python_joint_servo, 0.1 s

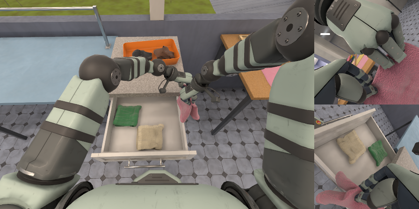R joints 141 -3 -3 110 -24 -24 -79, 460 -151 965, 8 -33 -94, 3 94 -33, 3, tips 11 25 105, 18 40 105, 4 41 106, -11 40 103. L joints 108 -14 12 59 -47 -17 -48, 544 -152 965, 8 -33 -94, 2 94 -33, 2, tips 13 -30 104, 19 -44 106, 4 -44 107, -11 -39 102. Torso joints 755. Base. Head 0 57. Camera 125 0 1474, 54 0 -84, 0 -100 0
right.servo_j([2.461, -0.058, -0.047, 1.918, -0.425, -0.419, -1.380])
right.gripper.move(0.003)
right.move_thumb(0.011, 0.025, 0.105)
right.move_index(0.018, 0.040, 0.105)
right.move_middle(0.004, 0.041, 0.106)
right.move_ring(-0.011, 0.040, 0.103)
left.servo_j([1.891, -0.253, 0.210, 1.027, -0.827, -0.291, -0.842])
left.gripper.move(0.002)
left.move_thumb(0.013, -0.030, 0.104)
left.move_index(0.019, -0.044, 0.106)
left.move_middle(0.004, -0.044, 0.107)
left.move_ring(-0.011, -0.039, 0.102)
torso.move(0.755)
base.move(0.000, 0.000, 0.000)
head.move(0.000, 1.000)

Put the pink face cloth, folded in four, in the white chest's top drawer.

right.servo_j([2.434, -0.054, -0.095, 1.926, -0.414, -0.385, -1.438])
right.gripper.move(0.000)
right.move_thumb(0.019, 0.067, 0.082)
right.move_index(0.015, 0.018, 0.092)
right.move_middle(0.004, 0.027, 0.098)
right.move_ring(-0.011, 0.039, 0.102)
left.servo_j([1.812, -0.286, 0.229, 0.935, -0.808, -0.274, -0.858])
left.gripper.move(0.000)
left.move_thumb(0.018, -0.067, 0.083)
left.move_index(0.015, -0.019, 0.092)
left.move_middle(0.004, -0.029, 0.098)
left.move_ring(-0.011, -0.038, 0.102)
